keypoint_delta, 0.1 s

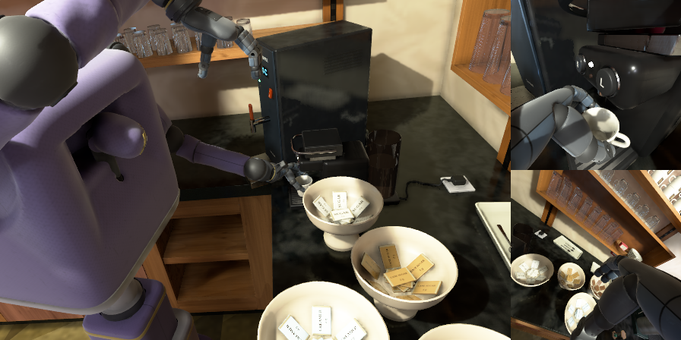R -71 210 647, 0 100 0, 97 0 -23, 83, tips 17 -11 104, 26 92 107, 7 92 107. L 78 751 1028, 66 73 -16, -23 0 -97, 51, tips 18 -6 106, 26 -73 106, 7 -73 106. Camera 1728, -6 55 83, 99 11 0

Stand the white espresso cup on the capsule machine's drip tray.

R500500500500500499500500499 L504501504504500514497500485t502482498i500513498m500507499
